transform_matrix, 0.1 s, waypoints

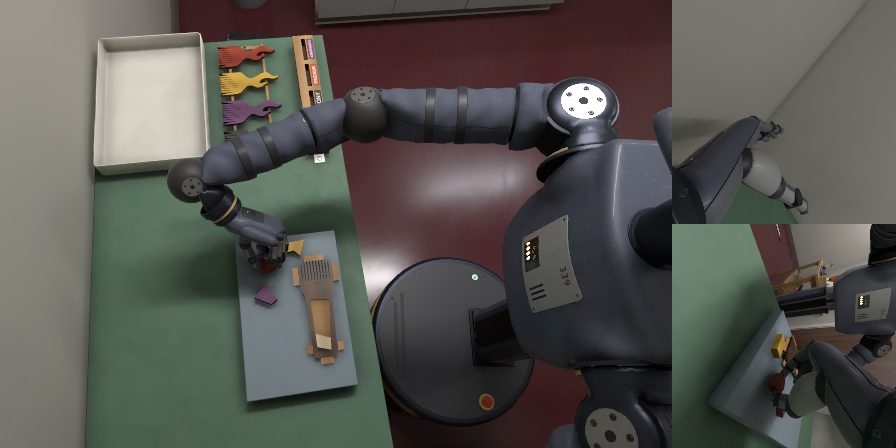R 554 -51 55, -8 58 -81, -99 -14 0, 12, tips 15 28 124, 15 66 125, 7 43 68, -10 40 60, -21 40 55. L 510 341 348, 93 -30 -19, -32 -94 -8, 96, tips 15 12 123, 21 -106 124, 4 -106 125, -13 -107 122, -28 -104 102. Base. Camera 477 187 906, -6 -35 -93, -100 -1 7
right matrix: 0.115 -0.990 -0.084 0.554 -0.799 -0.142 0.584 -0.051 -0.590 -0.001 -0.808 0.055; gripper: 0.012; thumb: 0.015 0.028 0.124; index: 0.015 0.066 0.125; middle: 0.007 0.043 0.068; ring: -0.010 0.040 0.060; little: -0.021 0.040 0.055
left matrix: 0.156 -0.322 0.934 0.510 -0.133 -0.944 -0.303 0.341 0.979 -0.077 -0.190 0.348; gripper: 0.096; thumb: 0.015 0.012 0.123; index: 0.021 -0.106 0.124; middle: 0.004 -0.106 0.125; ring: -0.013 -0.107 0.122; little: -0.028 -0.104 0.102
base: 0.000 0.000 0.000

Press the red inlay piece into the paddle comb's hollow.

right matrix: -0.104 -0.992 0.077 0.545 -0.802 0.130 0.583 -0.042 -0.589 -0.001 -0.808 0.077; gripper: 0.000; thumb: 0.016 0.044 0.120; index: 0.017 0.051 0.120; middle: 0.007 0.043 0.064; ring: -0.010 0.042 0.056; little: -0.021 0.041 0.052
left matrix: 0.156 -0.322 0.934 0.509 -0.134 -0.944 -0.303 0.341 0.979 -0.078 -0.190 0.348
